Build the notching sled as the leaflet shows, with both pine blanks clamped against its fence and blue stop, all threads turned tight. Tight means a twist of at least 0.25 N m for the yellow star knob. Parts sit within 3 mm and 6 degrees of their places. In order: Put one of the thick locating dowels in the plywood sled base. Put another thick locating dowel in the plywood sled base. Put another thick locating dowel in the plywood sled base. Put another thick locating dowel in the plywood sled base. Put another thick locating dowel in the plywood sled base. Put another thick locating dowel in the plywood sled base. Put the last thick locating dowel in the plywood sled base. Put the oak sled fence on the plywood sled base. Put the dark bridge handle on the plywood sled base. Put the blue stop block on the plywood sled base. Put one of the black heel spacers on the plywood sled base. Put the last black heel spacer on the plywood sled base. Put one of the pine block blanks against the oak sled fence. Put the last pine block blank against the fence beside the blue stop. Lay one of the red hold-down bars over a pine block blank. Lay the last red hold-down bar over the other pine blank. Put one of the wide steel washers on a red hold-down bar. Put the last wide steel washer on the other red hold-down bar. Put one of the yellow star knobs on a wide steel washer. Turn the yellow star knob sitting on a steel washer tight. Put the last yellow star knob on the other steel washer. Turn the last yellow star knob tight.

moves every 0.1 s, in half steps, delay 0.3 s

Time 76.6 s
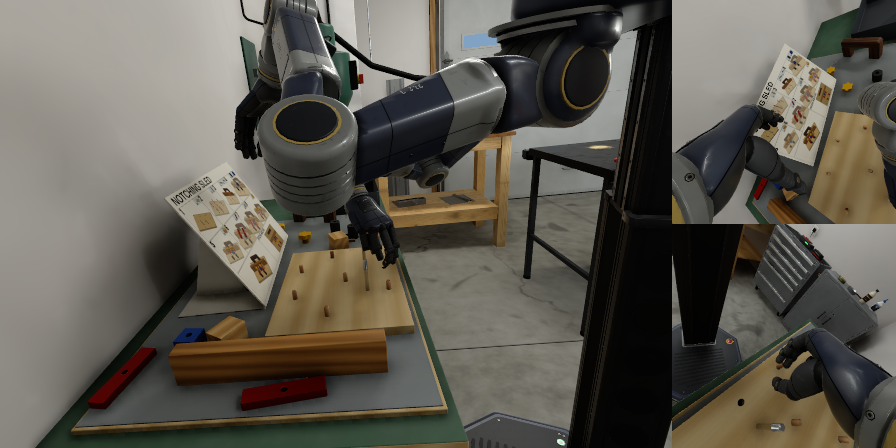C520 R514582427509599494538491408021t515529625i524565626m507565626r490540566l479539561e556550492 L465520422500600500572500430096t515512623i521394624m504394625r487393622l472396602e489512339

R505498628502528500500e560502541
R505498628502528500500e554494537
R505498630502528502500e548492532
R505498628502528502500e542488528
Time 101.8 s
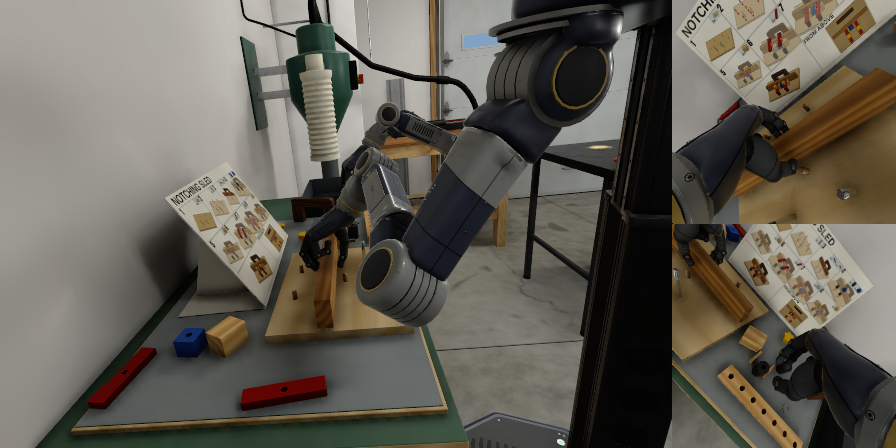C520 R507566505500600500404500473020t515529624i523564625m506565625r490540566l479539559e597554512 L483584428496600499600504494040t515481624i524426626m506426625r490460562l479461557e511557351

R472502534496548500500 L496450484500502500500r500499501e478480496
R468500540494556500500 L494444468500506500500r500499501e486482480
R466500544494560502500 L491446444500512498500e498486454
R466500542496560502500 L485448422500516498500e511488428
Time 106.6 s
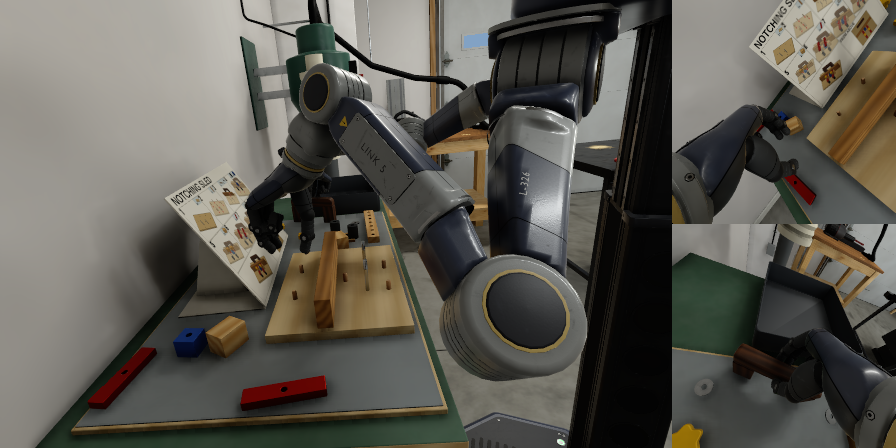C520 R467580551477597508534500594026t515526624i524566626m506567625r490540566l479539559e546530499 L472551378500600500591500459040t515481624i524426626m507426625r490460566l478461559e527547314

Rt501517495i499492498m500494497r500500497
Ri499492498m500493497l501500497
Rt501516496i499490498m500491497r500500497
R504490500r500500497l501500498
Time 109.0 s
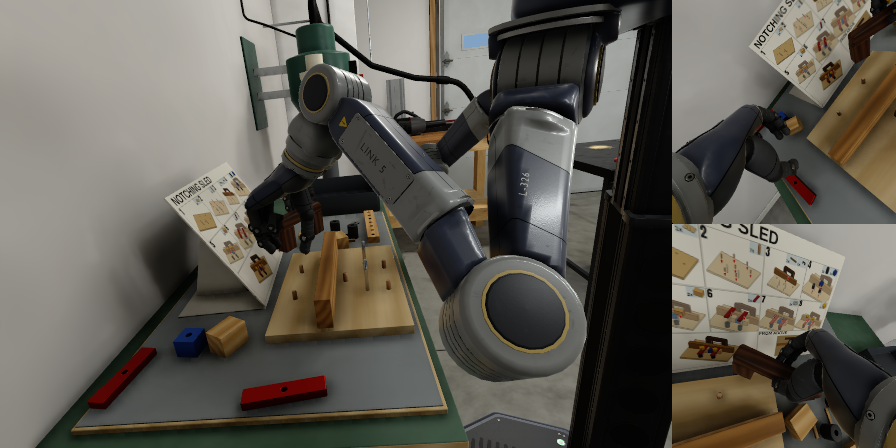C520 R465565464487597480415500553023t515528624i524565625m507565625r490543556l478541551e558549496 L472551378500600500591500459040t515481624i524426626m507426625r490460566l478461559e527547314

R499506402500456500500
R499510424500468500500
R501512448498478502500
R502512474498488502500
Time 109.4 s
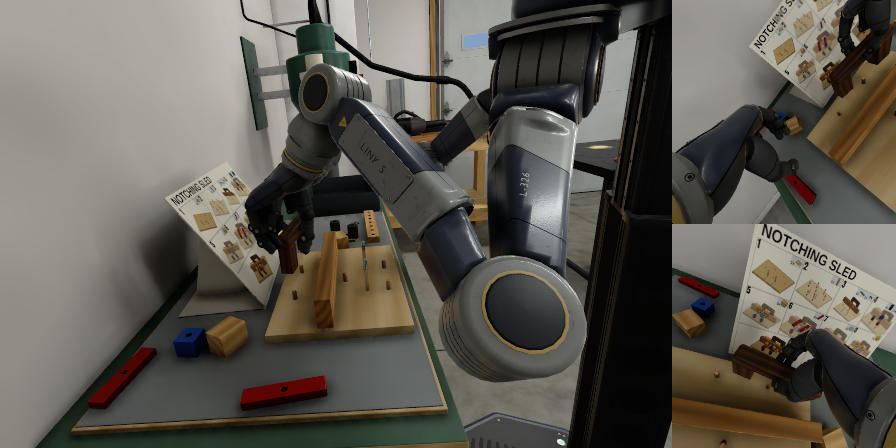C520 R465566439496597477402500518023t515528624i524565625m507565625r490543556l478541551e552547491 L472551378500600500591500459040t515481624i524426626m507426625r490460566l478461559e527547314

R502512492t503517495l500501500
hold
hold
hold
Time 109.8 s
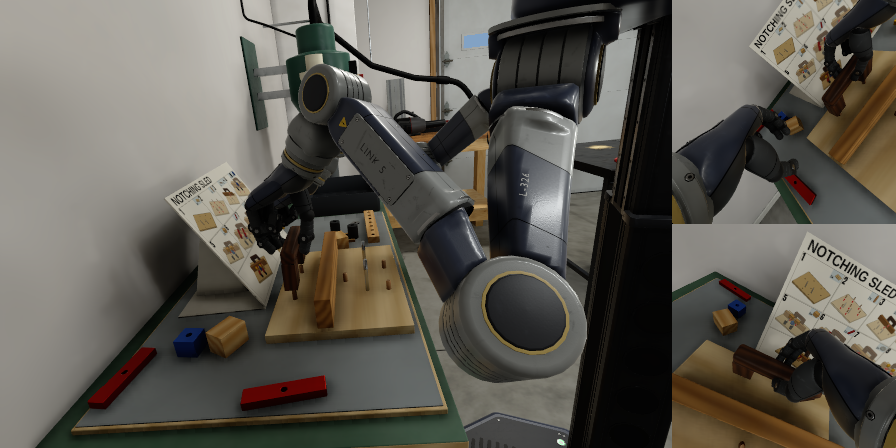C520 R465569428499597476400500503023t515528624i524565625m507565625r490543556l478541551e550546487 L472551378500600500591500459040t515481624i524426626m507426625r490460566l478461559e527547314

hold
R504498502
R504496504
hold
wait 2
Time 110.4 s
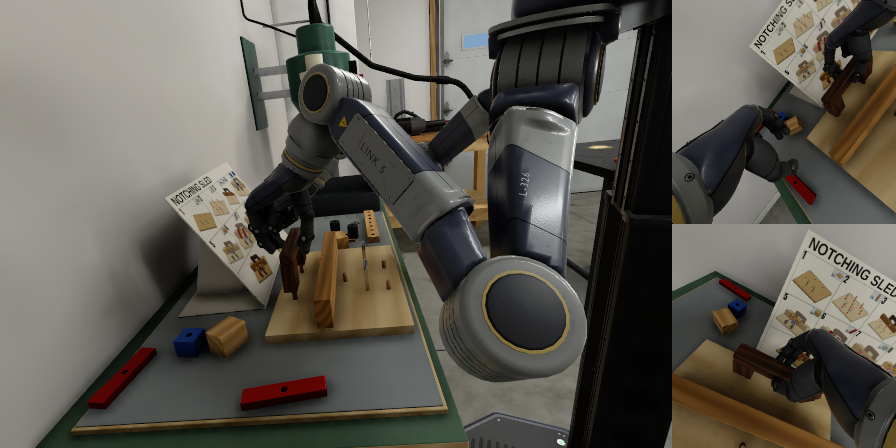C520 R465569428499597476400500504023t516528624i524565625m507565625r490543555l478542551e550546487 L472551378500600500591500459040t515481624i524426626m507426625r490460566l478461559e527547314

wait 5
R502500500500498500500
R502502496502498498500
R500504496502498498500
R502506498
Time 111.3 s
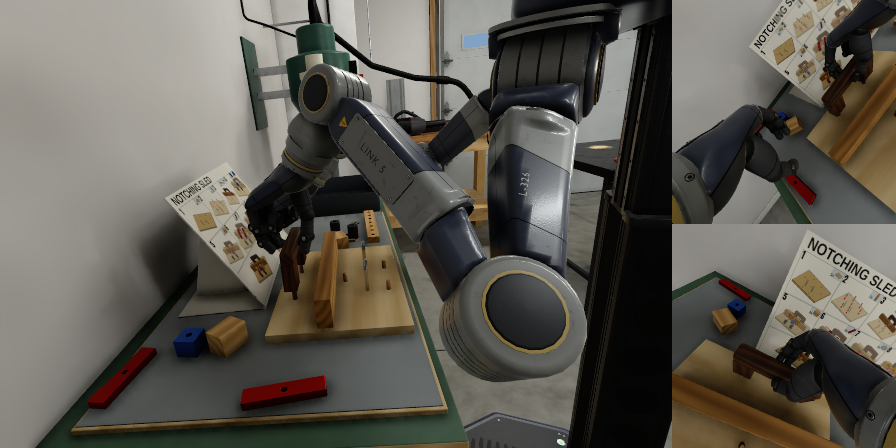C520 R465569429499597476400500504023t516528624i524565625m507565625r490543555l478542551e550546487 L472551378500600500591500459040t515481624i524426626m507426625r490460566l478461559e527547314

R502504502
R502504502500500500500
R504506502
R504506500
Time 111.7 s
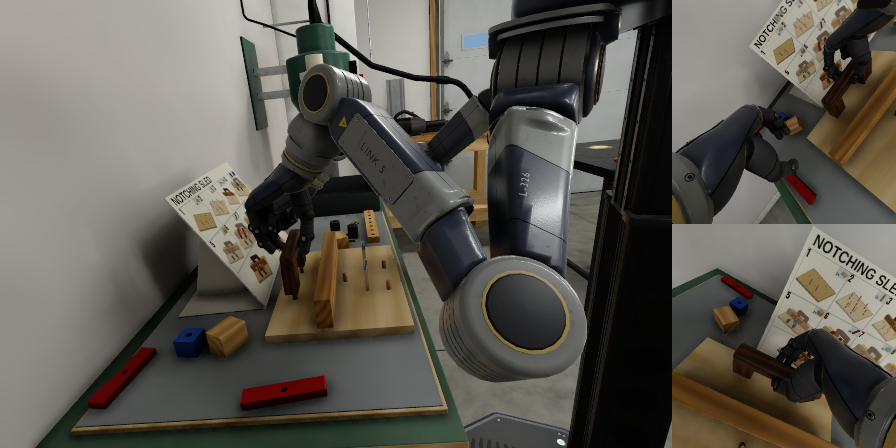C520 R464571428500597477400501502023t516528624i524565625m507565625r490543555l478542551e549546486 L472551378500600500591500459040t515481624i524426626m507426625r490460566l478461559e527547314

R502508502
R504510502
R504508500
R502508500
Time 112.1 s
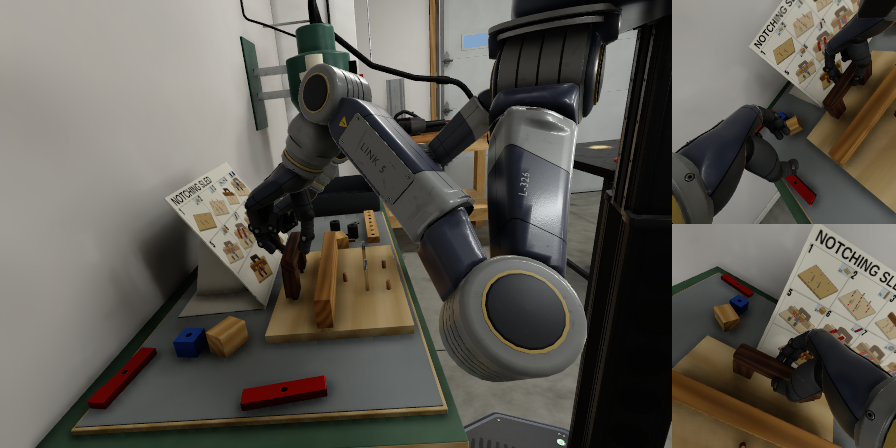C520 R464572428500597477400501502023t516528624i524565625m507565625r490543555l478542551e550547486 L472551378500600500591500459040t515481624i524426626m507426625r490460566l478461559e527547314

R502508502
hold
R504500502
hold
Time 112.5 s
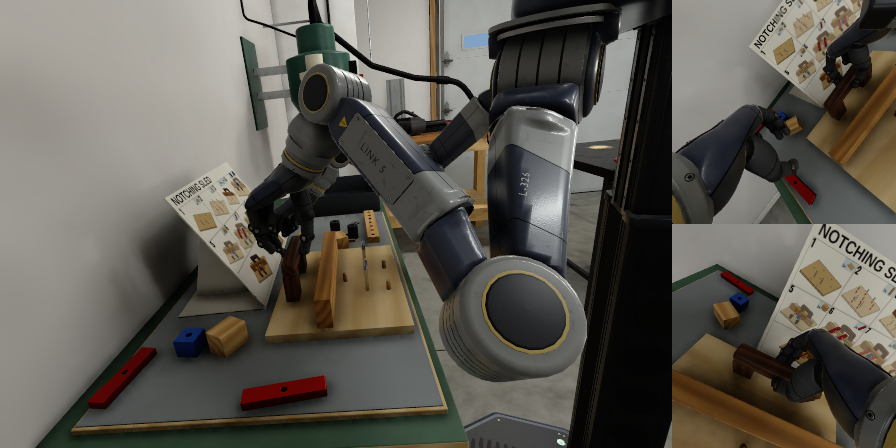C520 R464575428501597477400501502023t516528624i524565625m507565625r490543555l478542551e551548486 L472551378500600500591500459040t515481624i524426626m507426625r490460566l478461559e527547314

hold
hold
R502498500t501514496i499493498m499494498
Rt500505499i500497500m500498500
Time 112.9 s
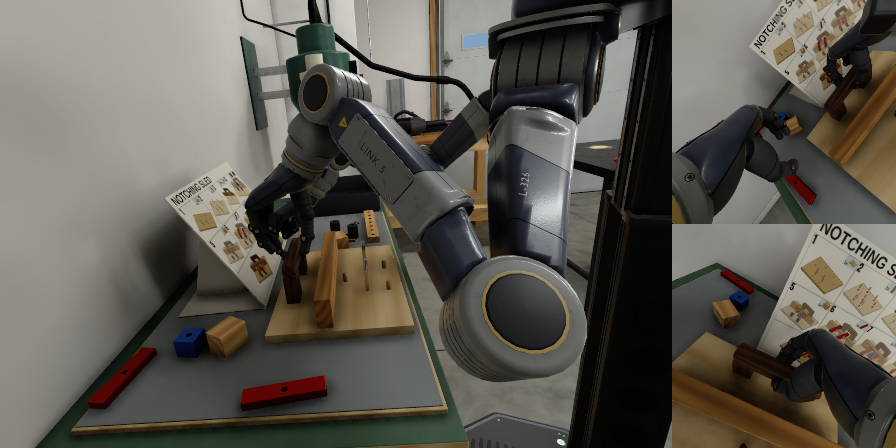C520 R464576428500597477400501502023t516528624i524565625m507565625r490543555l478542551e551548486 L472551378500600500591500459040t515481624i524426626m507426625r490460566l478461559e527547314

Rt500499500i500501500m500501500
Rt500498500i500502500m500502500
Rt500497500i500503500m500503500
Rt500496500i500504500m500504500
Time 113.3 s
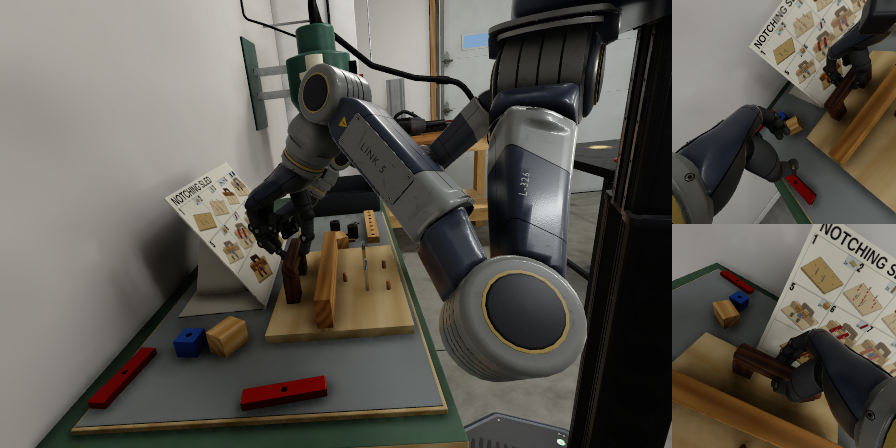C520 R464576428500597477400501502024t516527624i524566626m507566626r490543555l478542551e551548486 L472551378500600500591500459040t515481624i524426626m507426625r490460566l478461559e527547314

Rt500495500i500506500m500505500r500499502l500499501
Rr500498506l501498505
Rr500498504l500498503
Rt499499500m500501500r500499507l501498505
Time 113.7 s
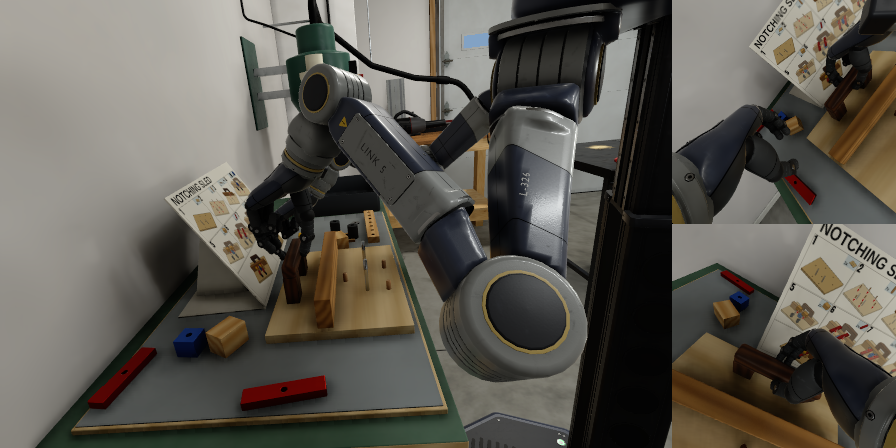C520 R464576428500597477400501502032t516523624i524570626m507570625r490543556l478542551e551548486 L472551378500600500591500459040t515481624i524426626m507426625r490460566l478461559e527547314

Rr500499505l500499504 Lt500503500i500497500m500497500
R504492502r500499505 L494504502500506502500t500506500i500494500m500494500
R504484502r500500502l500500502 L484510504498514502500
R504470502r500500501l501500502e488484508 L466520506496526502500
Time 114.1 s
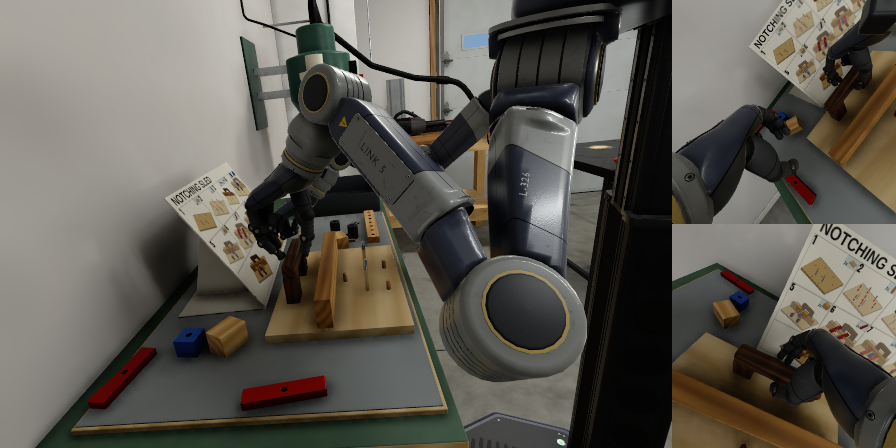C520 R464576428500597477400501502038t515520624i524574626m507573625r490541562l479539556e551548486 L472551378500600500591500459040t515481624i524426626m507426625r490460566l478461559e527547314

R506460506 L450530510494538504500
R516460522504500500500 L434540511492550508500e482488502
R528462540508500500500 L424548513492558510500e474484506
R545474564510500500500 L420550511494560510500e464484514
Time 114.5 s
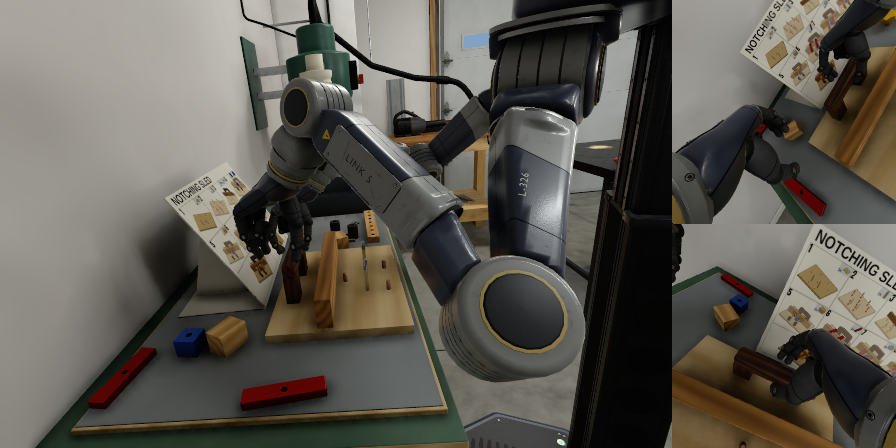C520 R465571428500597477400501502038t515520624i524574626m507573626r490540566l479539559e550547487 L465554379499600498584500446051t515487624i524420625m507420625r490460566l478461559e527547314

R559488585514500500500 L418550511494560512500e456482522
R567498597516500498500 L418550513496560514500
R569500601518498498500 L418550511496562514500
R565502591516498500500 L422550509498560512500
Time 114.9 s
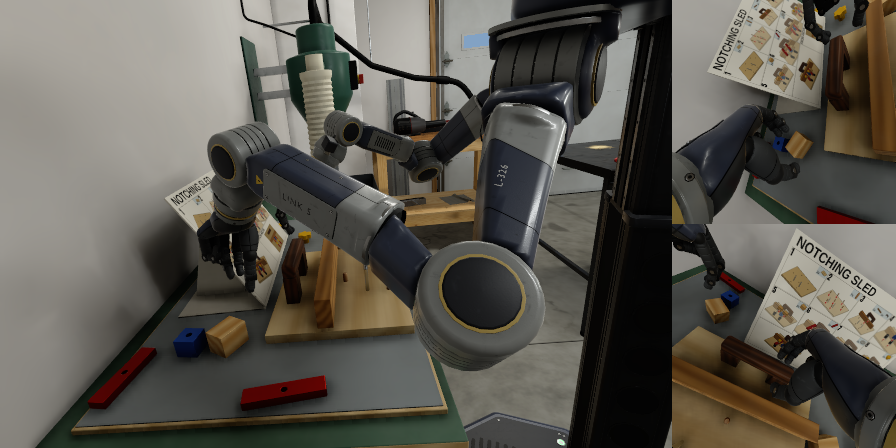C520 R472564440500599483400500503038t515520624i524574626m507573626r490540566l479539560e553546493 L448565381491599494553500415052t515487624i524420625m507420625r490460566l478461559e521544315

R555502579514500500500e556512535 L426550509500554512500
R541502556512500498500 L440546507500544512500
R526500536 L458538506500532508500
R514500516 L478528502500518506500
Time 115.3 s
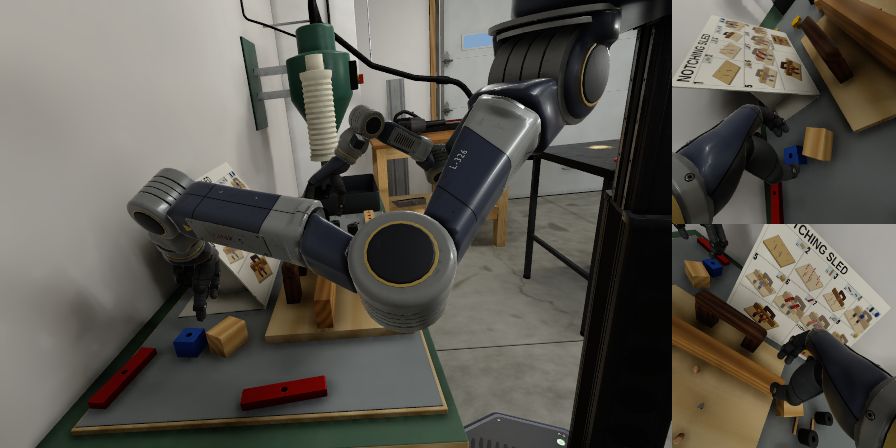C520 R486564461499600495400499502038t515520624i524574626m507573626r490540566l479539560e567551502 L429577383481598498509500400052t515487624i524420625m507420625r490460566l478461559e508539324

R508500504502500500500 L492516500500508504500
L502508500
R502498500
hold
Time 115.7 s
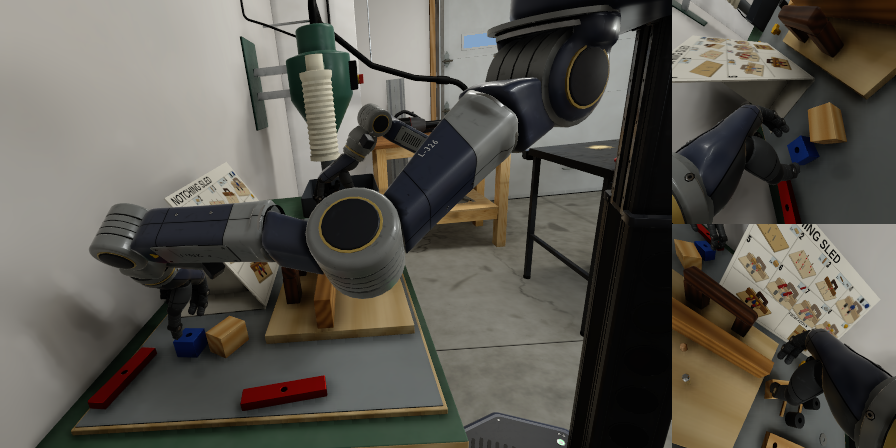C520 R490565468500600499400500502038t515520624i524574626m507573626r490540566l479539560e574552506 L420585384476597503489500401052t515487624i524420625m507420625r490460566l478461559e499535334

hold
hold
hold
hold
L502496500
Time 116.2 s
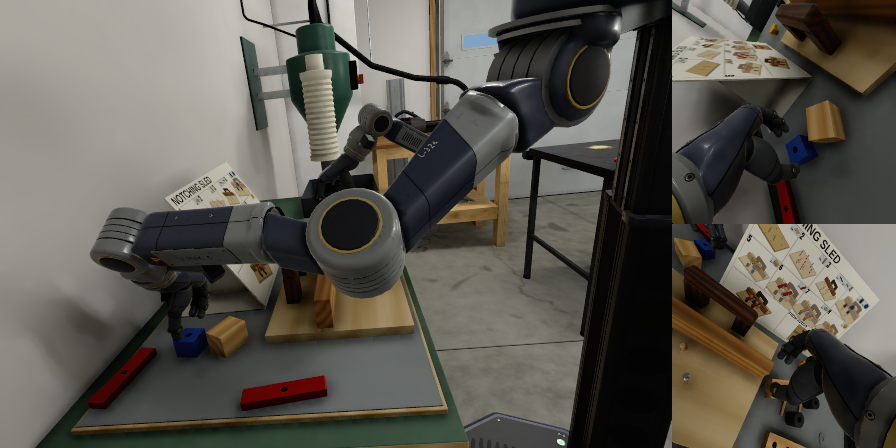C520 R490565468500600500400500502038t515520624i524574626m507573626r490540566l479539560e573552506 L420586384476597503488500401052t515487624i524420625m507420625r490460566l478461559e499535335

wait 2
L504498502
hold
L502500500500502500500
L502506498500504500500
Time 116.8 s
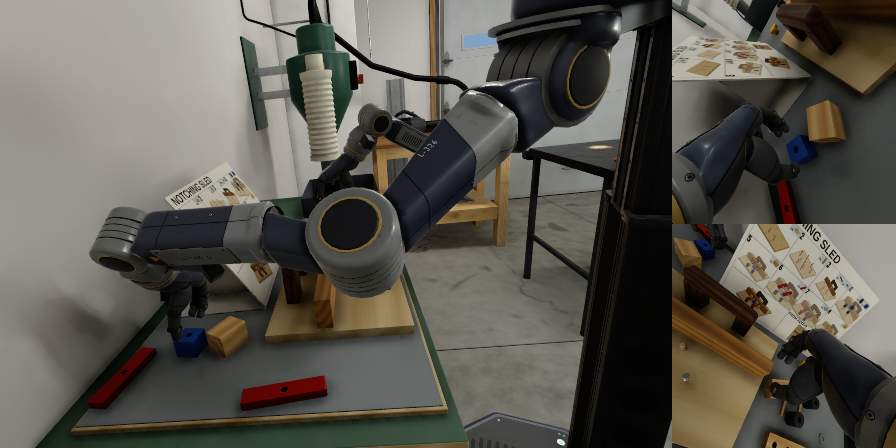C520 R490565468500600500400500502038t515520624i524574626m507573626r490540566l479539560e573552506 L420585384476597503488500401052t515487624i524420625m507420625r490460566l478461559e499535335

L502514500500506500500
L502526498500506500500
L502528498500506500500t500497500i500501500m500501500
L502524500t500493500i500503500m500503500r500500499l500500499
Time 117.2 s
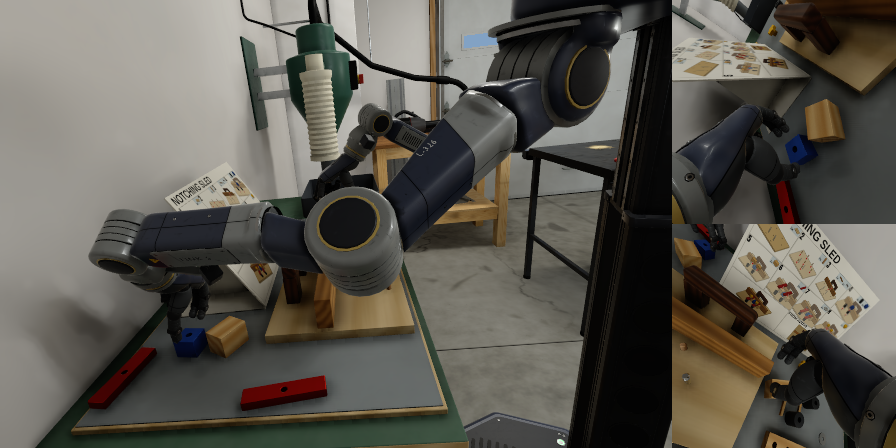C520 R490565468500600500400500502038t515520624i524574626m507573626r490540566l479539560e573552506 L420587384476597504486500401052t515487624i524420625m507420625r490460566l478461559e498535336

L502514500t500494500i500505500m500505500r500500501l501500500
Lt500496500i500505500m500505500
Lt500496500i500505500m500505500r500500501l500500501
L504498500i500505500m500505500
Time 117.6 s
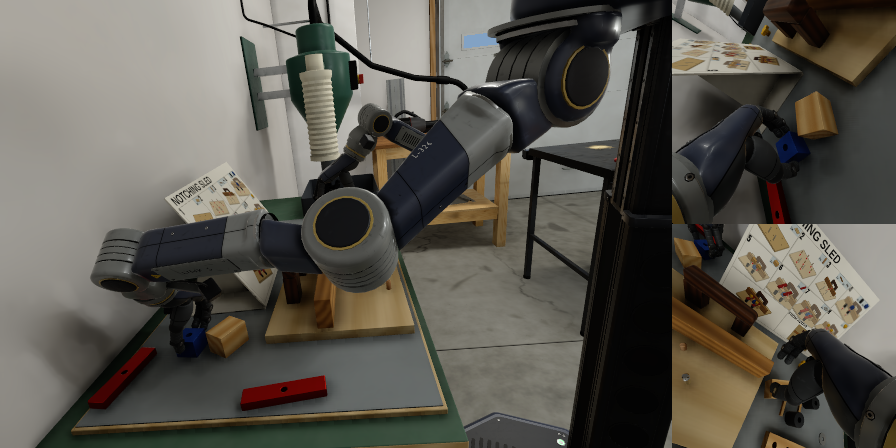C520 R490565468500600500400500502038t515520624i524574626m507573626r490540566l479539560e573552506 L420593384476597505483500402044t515482624i524423626m507422625r490460565l479461559e497536339

Lt500496500i500505500m500505500
Lt500499500i500501500m500501500
Lt500494499i500502499m499502499r500500498l501500499
Lt501488498i499504499m499504498r500500497l501500497
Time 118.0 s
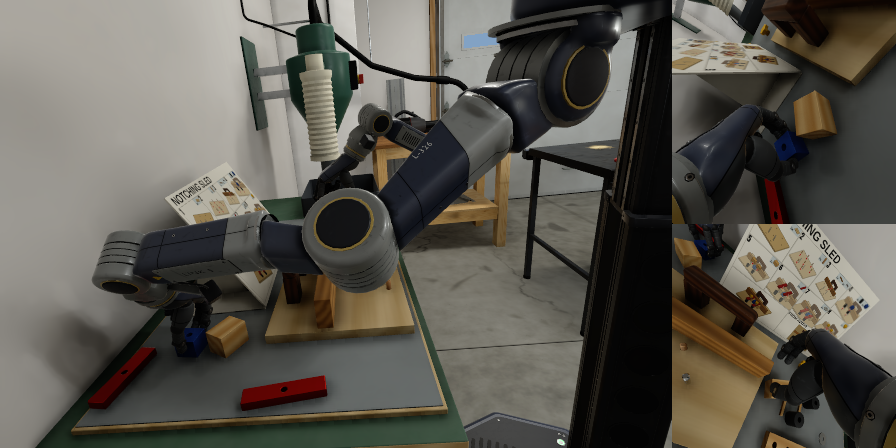C520 R490565468500600500400500502038t515520624i524574626m507573626r490540566l479539560e573552506 L420593384476597505483500402038t515480624i524427626m507427626r490460566l478461560e497536339

L502496500t501486497i499506499m500506498
L502488502r500500497l501500497
L506470504i500508498m500507498r500500497l501500497
L510448504r500500497e500484480
L516426506500498500500r500500497l500500498e502480472
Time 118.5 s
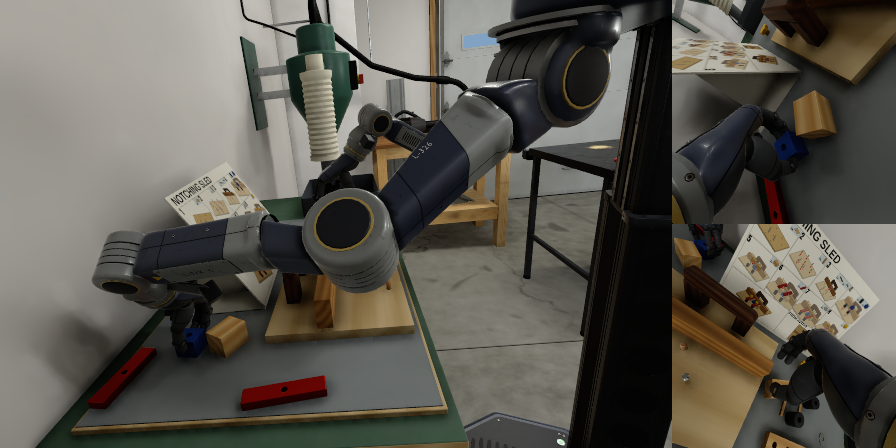C520 R490565468500600500400500502038t515520624i524574626m507573626r490540566l479539560e573552506 L420593384476597504483500402036t515478624i523427625m506428625r490460564l479461557e497536339

L522404510500496500500i499507499r500500497l500500498e502478470
L532398516500496500500e506480470
L548412526500496500500t501486497i499506499r500499498l500499498e510488472
L566434537500496500500
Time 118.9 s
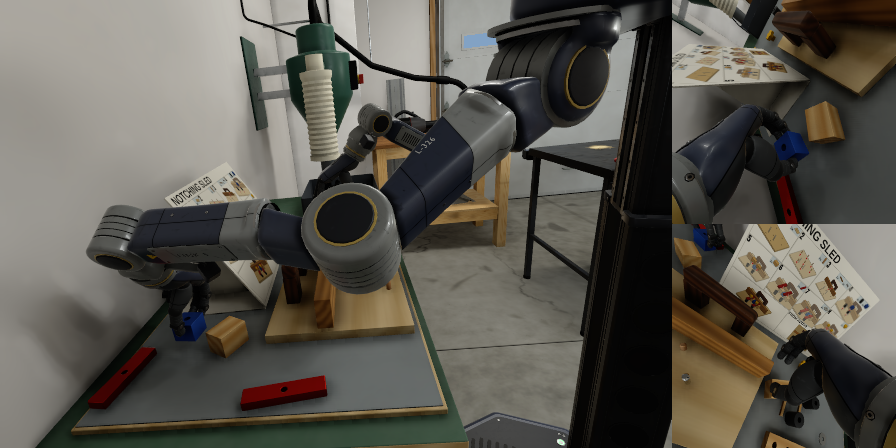C520 R490565468500600500400500502038t515520624i524574626m507573626r490540566l479539560e573552506 L421582385476597504483500401035t515479624i524429625m506428625r491460560l479461554e498533334

L586460547
L599480555500496500500r499499499l500499499
L607492559e528530484
L611496561500496498500e524526490
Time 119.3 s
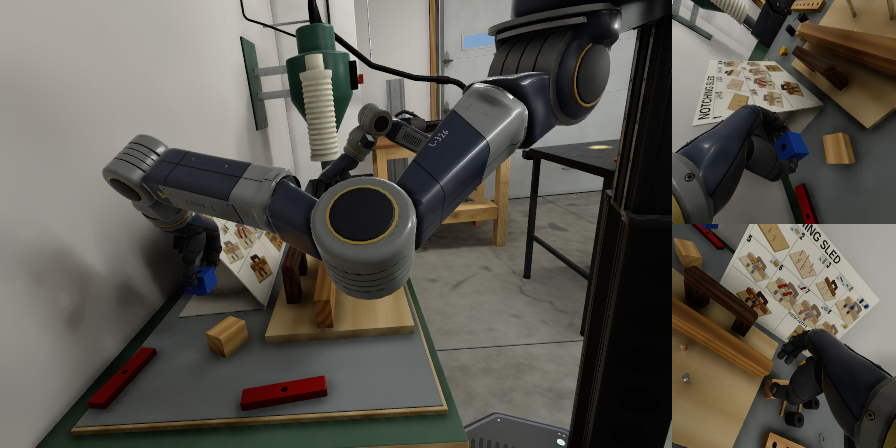C520 R490565468500600500400500502038t515520624i524574626m507573626r490540566l479539560e574552506 L431563391475597503487500401035t515479624i524428625m506428625r491459558l479460552e501531327

L613498563500496498500i499507499r500499499l500499499e520526498
L611498563502496500500e514524506
L611498563e508522512
L607504561500496498500e502520520
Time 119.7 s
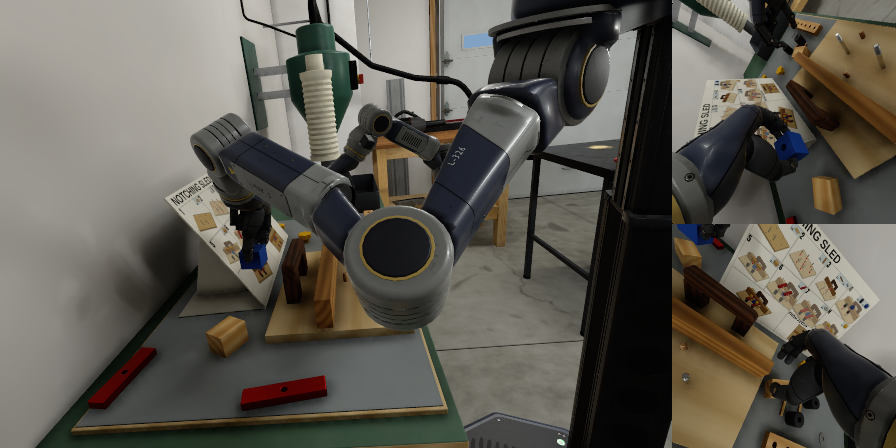C520 R490565468500600500400500502038t515520624i524574626m507573626r490540566l479539560e573552506 L454561403475597502490499401035t515479624i524428625m506428625r490459557l478459551e508538323

L601516557500496498500e502524524
L588532547e510530524
L568552537502498500500e526540518
L548566524500496500500e536542512
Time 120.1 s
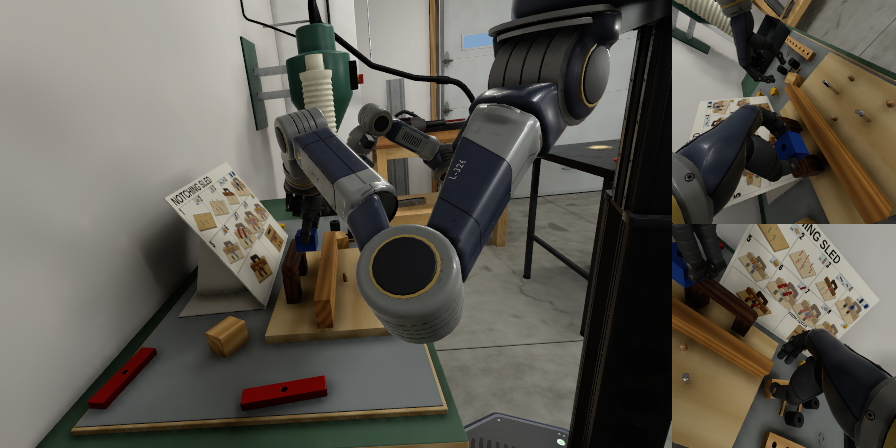C520 R490565468500600500400500502038t515520624i524574626m507573626r490540566l479539560e573552506 L478561417475597501493500400035t515478624i523428625m506428625r490458556l478458551e510543326

L530568514e538536504
L516558506e534526500
L506536502e522516498
L502516500e508506498
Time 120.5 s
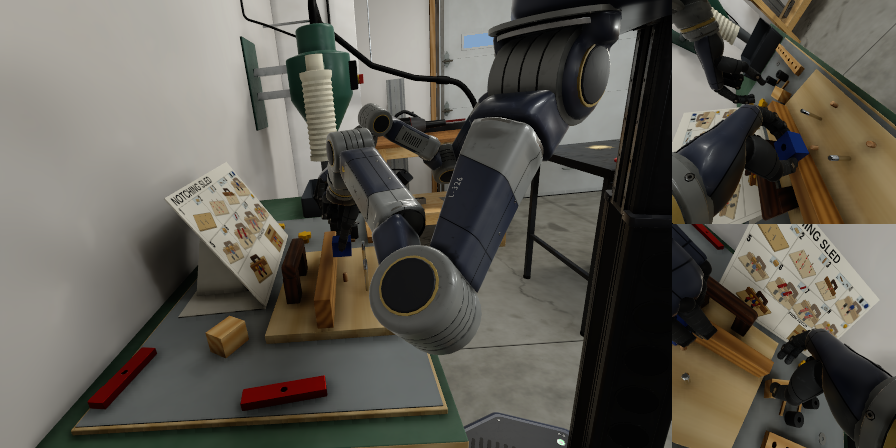C520 R490565468500600500400500502038t515520624i524574626m507573626r490540566l479539560e573552506 L493572426475597501495500400035t515478624i523428625m506428625r490458556l478458551e515551330

L502506500502498500500e502502498
hold
L502498498500500500500
hold
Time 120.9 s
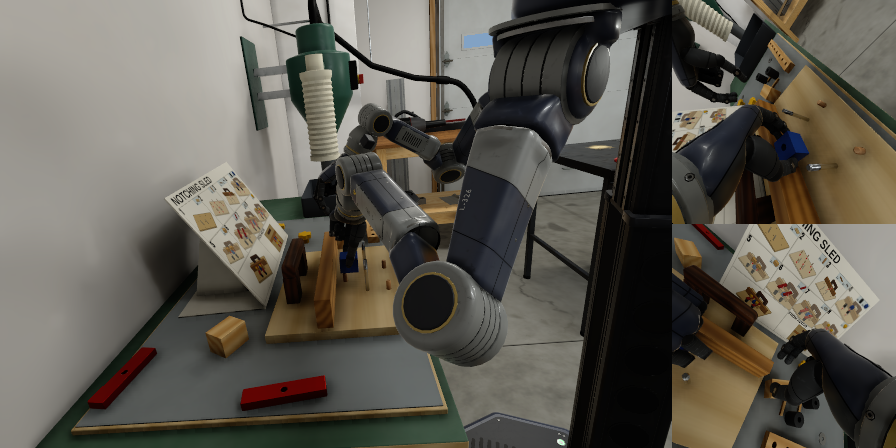C520 R490565468500600500400500502038t515520624i524574626m507573626r490540566l479539560e573552506 L495581427476597501495500400035t515478624i523428625m506428625r490458556l478458551e521555329

hold
hold
hold
L500500498
